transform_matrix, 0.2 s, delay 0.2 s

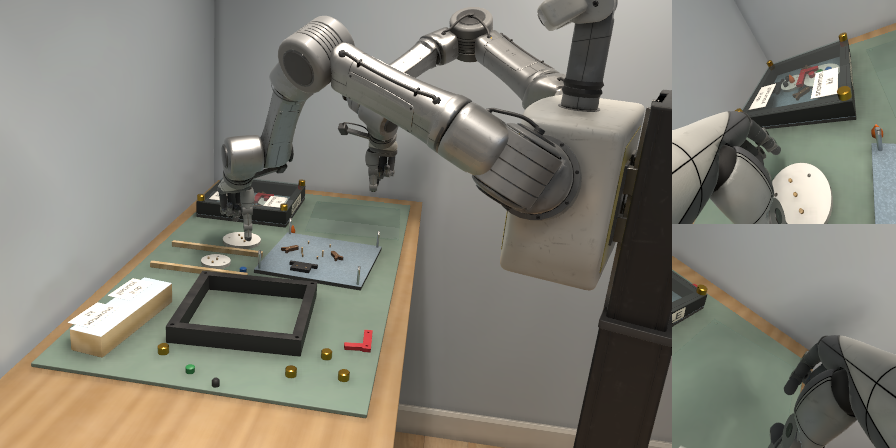R 538 -265 120, 0 0 -100, 28 -96 0, 21, tips 15 25 122, 17 77 124, 7 47 80, -11 44 71. L 747 -5 51, -7 -10 -99, -80 60 -1, 71, tips 9 9 133, 16 -110 134, 6 -47 80, -11 -43 71. Base. Camera -131 1250 635, 42 -84 -35, -88 -47 6
right matrix: 0.961 0.275 -0.001 0.538 0.275 -0.961 0.003 -0.265 0.000 -0.003 -1.000 0.120; gripper: 0.021; thumb: 0.015 0.025 0.122; index: 0.017 0.077 0.124; middle: 0.007 0.047 0.080; ring: -0.011 0.044 0.071
left matrix: -0.598 -0.799 -0.066 0.747 -0.793 0.601 -0.101 -0.005 0.120 -0.009 -0.993 0.051; gripper: 0.071; thumb: 0.009 0.009 0.133; index: 0.016 -0.110 0.134; middle: 0.006 -0.047 0.080; ring: -0.011 -0.043 0.071
base: 0.000 0.000 0.000

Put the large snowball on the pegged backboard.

right matrix: 0.962 0.273 -0.001 0.539 0.273 -0.962 0.004 -0.265 0.000 -0.004 -1.000 0.120; thumb: 0.016 0.025 0.122
left matrix: -0.598 -0.799 -0.066 0.749 -0.793 0.601 -0.100 -0.007 0.120 -0.007 -0.993 0.023
